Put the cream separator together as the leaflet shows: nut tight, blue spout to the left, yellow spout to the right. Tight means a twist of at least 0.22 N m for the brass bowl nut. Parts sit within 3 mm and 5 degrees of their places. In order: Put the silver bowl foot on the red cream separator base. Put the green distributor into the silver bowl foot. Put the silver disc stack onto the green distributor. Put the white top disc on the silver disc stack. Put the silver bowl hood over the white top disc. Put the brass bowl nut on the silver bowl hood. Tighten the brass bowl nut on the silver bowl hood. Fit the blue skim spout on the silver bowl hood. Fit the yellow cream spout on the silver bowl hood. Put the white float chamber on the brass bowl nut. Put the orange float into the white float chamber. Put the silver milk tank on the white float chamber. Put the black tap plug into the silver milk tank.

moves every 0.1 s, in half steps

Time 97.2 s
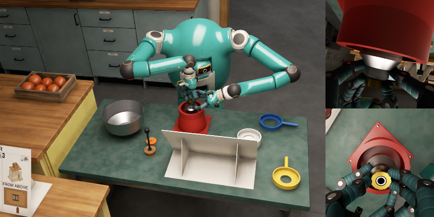C537 R508798653500600500462500593025t500479645i512521646m488521646e434742647 L509803652406533510495518402062t500524645i512470647m488421644e637771656

R499500499499610499500
R499500499501610499500t500516494
R499500499501608499500e497490503
R497500500500608500500
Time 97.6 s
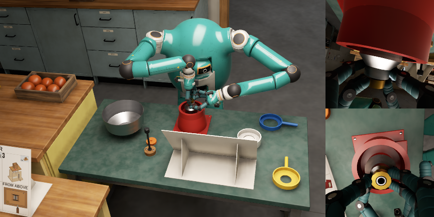C537 R507798653500600500543499590025t500480645i512521646m488521646e433741648 L509803652406534510495518402062t500524645i512470647m488421644e637771656

R499500501500610500500
R500500500500610500500
R500500500500610500500
R500500500499610499500
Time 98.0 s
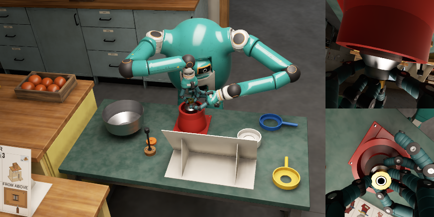C537 R507798654500600500595500530025t500480645i512521646m488521646e433740648 L509803652406533510495518402062t500524645i512470647m488421644e637771656

R500500500499608499500e501488501
R500500500500608500500
R500500500500610500500
R501500499500610500500
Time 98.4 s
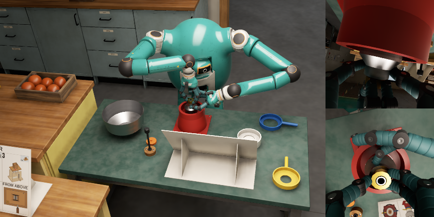C537 R507798654500600500587500450025t500480645i512521646m488521646e433738648 L509803652406533510495518402062t500524645i512470647m488421644e637771656

R503500500500610500500
R501500499500610500500
R501500499499608499500e501488501
R501500499499610499500
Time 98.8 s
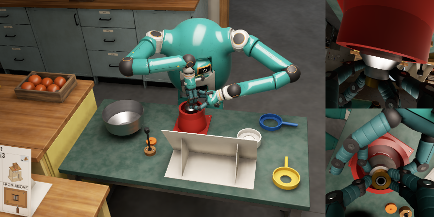C537 R507799654500600500532500405025t500479645i512521646m488521646e433737648 L509803652406533510495517402062t500524645i512470647m488421644e637771656

R501500499500610500500
R501500499500608500500
R501500499500610500500
R500500497500606500500e500488500
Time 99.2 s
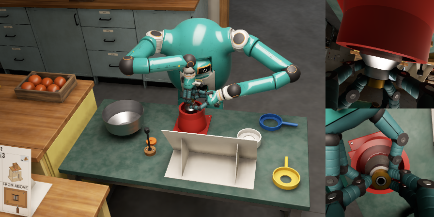C537 R508799654500600500443500418025t500479645i512521646m488521646e434736648 L509803652406533510495518402062t500524645i512470647m488421644e637771656

R500500497499586499500
R500500497499562499500
R500500497500534500500
hold
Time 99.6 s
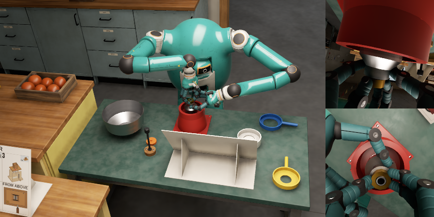C537 R508799654500600500411500454025t500479645i512521646m488521646e434734648 L509803652406533510495517402062t500524645i512470647m488421644e637771656

R499500499500502500500
hold
hold
R500500500500496500500t500512496i500491498m500490497
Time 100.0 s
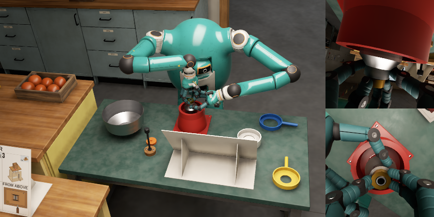C537 R508799654500600500411500454025t500479645i512521646m488521646e434734648 L509803652406533510495518402062t500524645i512470647m488421644e637771656

R500498500500494500500t500504499i500497499m500497499
R499498499501492499500t500499500i500501500m500501500
R499498499501484499500t500498500i500502500m500502500
R499500501500450500500t500497500i500503500m500503500
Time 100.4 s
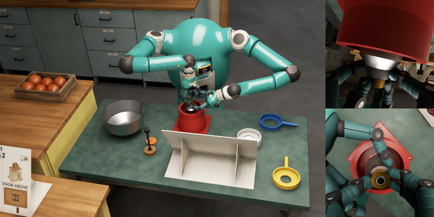C537 R508798654501600500418500443029t500477646i512523646m488523646e433734648 L509803652406533510495518402062t500524645i512470647m488421644e637771656

R499500501500416500500t500496500i500504500m500504500
R499500501501402501500t500495500m500504500
R499500499501398501500i500503500e500502500
R500502500500398500500
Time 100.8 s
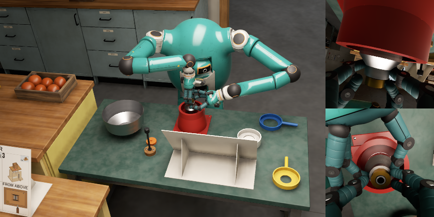C537 R508798654500600500477500403038t500472646i512526646m488527646e433736648 L509803652406534510495517402062t500524645i512470647m488421644e637771656

R499500499500398500500
R497500500500398500500
R499500499500398500500
R499502499500398500500
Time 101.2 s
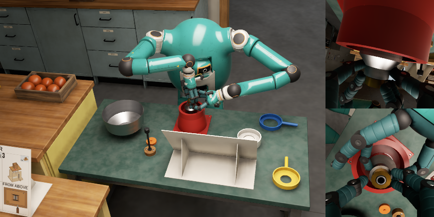C537 R507798654500600500552500414038t500471646i512527646m488527646e433738648 L509803652406533510495518402062t500524645i512470647m488421644e637771656

R499502499500398500500e500500500
R499500499500398500500
R500500497499398501500
R500500497499398501500
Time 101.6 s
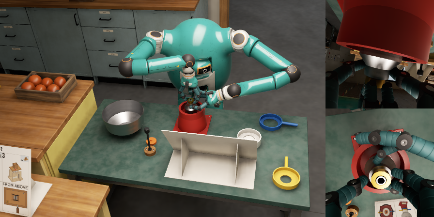C537 R507798654500600499597499475039t500471646i512527646m488527646e433738648 L509803652406533510495518402062t500524645i512470647m488421644e637771656

R500500497501398501500
R500500497501398501500
R500500497500398500500e499502501
R500500497500398500500
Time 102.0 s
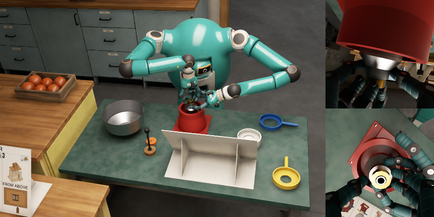C537 R507798653500600500587500550039t500471646i512527646m488527646e433740648 L509803652406534510495517402062t500524645i512470647m488421644e637771656

R500500497500398500500
R501502499501398501500
R501502499501398501500
R501500499500398500500e500500500
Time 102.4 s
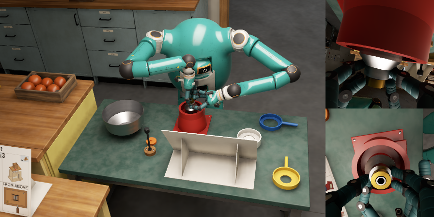C537 R507798653500600500527500596039t500471646i512527646m488527646e433741648 L509803652406533510495518402062t500524645i512470647m488421644e637771656

R501500499500398500500
R501500499500398500500
R503502500500398500500
R501500501500398500500
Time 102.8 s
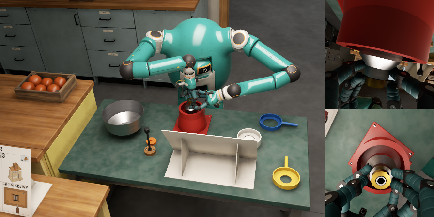C537 R508798653500600500452500588039t500471646i512527646m488527646e433742648 L509803652406533510495518402062t500524645i512470647m488421644e637771656

R501500501500398500500
R500500500500398500500e500498500
R500500500500402500500
R500500500500418500500
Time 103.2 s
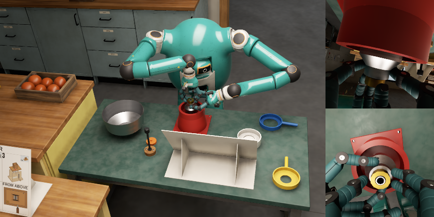C537 R508798654500600500405500533039t500471646i512527646m488527646e433743648 L509803652406533510495518402062t500524645i512470647m488421644e637771656

R501500501500438500500
R500500500500466500500
hold
hold
R501502499
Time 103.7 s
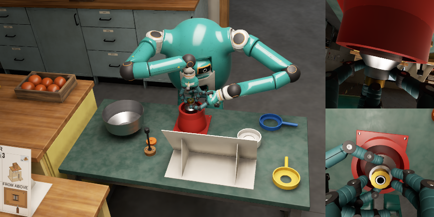C537 R508798654500600500401500512039t500471646i512527646m488527646e434743648 L509803652406533510495518402062t500524645i512470647m488421644e637771656

Rt500504500i500496500m500496500
R500500500500504500500t500505500m500495500
R499500499500506500500t500505500i500496500
R499500499500506500500t500505500i500496500m500495500
